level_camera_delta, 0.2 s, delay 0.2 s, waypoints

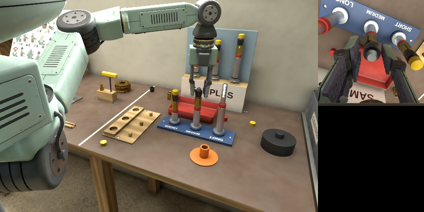R 135 309 701, -1 100 0, -100 -1 7, 32. Base. Camera 1236, 0 47 88, 100 1 0

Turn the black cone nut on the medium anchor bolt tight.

R500501500500394500500 B500499500
